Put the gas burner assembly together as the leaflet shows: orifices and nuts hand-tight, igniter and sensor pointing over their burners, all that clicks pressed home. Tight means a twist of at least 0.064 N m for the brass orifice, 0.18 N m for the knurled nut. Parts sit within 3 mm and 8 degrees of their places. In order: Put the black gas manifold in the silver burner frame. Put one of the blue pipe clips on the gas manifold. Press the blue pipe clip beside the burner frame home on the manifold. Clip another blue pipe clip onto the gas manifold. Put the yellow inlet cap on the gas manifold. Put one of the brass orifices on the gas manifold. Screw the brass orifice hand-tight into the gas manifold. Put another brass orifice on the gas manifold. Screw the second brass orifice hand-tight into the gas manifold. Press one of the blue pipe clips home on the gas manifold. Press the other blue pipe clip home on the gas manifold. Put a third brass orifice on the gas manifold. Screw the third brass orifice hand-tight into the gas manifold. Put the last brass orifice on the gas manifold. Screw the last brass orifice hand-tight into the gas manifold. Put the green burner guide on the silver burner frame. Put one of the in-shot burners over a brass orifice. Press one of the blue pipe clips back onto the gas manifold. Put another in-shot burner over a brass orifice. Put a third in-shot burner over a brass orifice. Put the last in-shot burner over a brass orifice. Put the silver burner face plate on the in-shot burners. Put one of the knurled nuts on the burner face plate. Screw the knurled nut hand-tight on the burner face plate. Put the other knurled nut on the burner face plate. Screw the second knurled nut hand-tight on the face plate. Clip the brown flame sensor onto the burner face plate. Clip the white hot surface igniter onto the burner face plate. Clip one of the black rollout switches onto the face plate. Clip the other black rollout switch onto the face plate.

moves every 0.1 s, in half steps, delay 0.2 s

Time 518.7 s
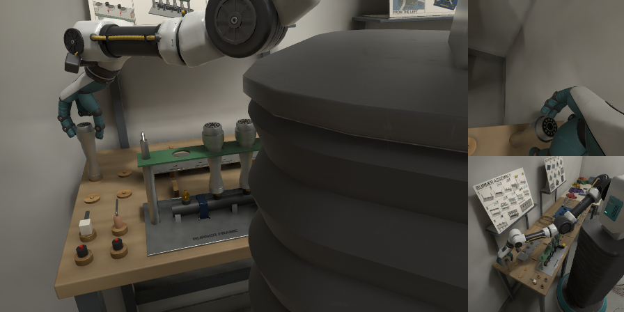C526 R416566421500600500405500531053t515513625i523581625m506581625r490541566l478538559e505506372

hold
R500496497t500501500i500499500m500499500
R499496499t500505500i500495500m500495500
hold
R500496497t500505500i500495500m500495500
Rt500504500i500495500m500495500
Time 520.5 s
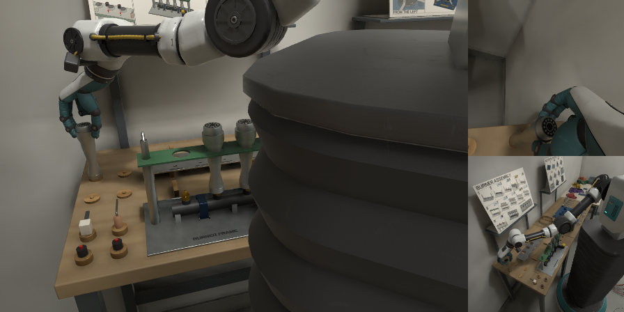C526 R416566421500600500405500531032t515523624i524570626m506569625r490541562l479539556e505506372

R507456496500496500500t501518496l500500498
R517446494500492500500i499491498r500501497l500501498
R544444492500484500500t502520495i499490498m500491497
R573452490500472500500t502522494i499489497m500490496l500501499
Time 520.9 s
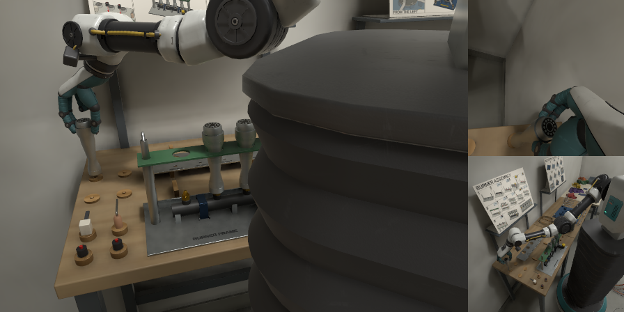C526 R416563421500600500405500530031t515523624i524570625m506569625r490541559l479539553e506507371

R597460485500462500500r499501499l500501499
R604464484500458500500
R606466485500458500500l500501499
R606468485499456499500
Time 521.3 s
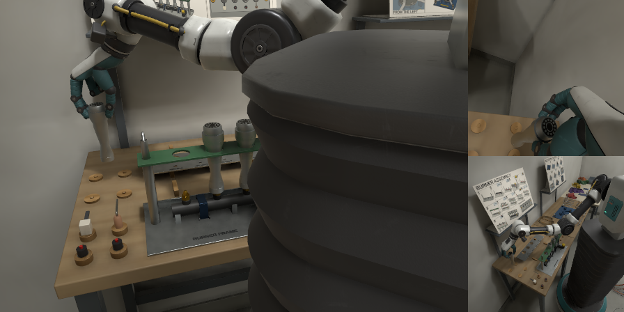C526 R428554420500600500401500514031t515523624i524569625m506569625r490542557l478541552e516516371

R604468486499456499500
R603468485499456499500
R600470485499456499500
R599470486499456499500
